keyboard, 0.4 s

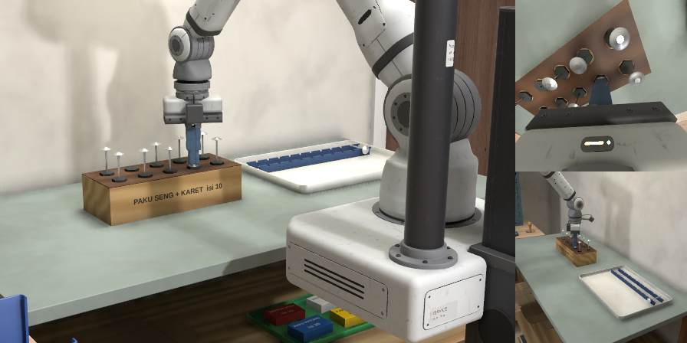R -125 411 1636, 0 100 0, 99 0 17, 0. Base. Camera 506, 0 26 97, 100 0 0

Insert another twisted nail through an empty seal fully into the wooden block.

> r55 k3 e11
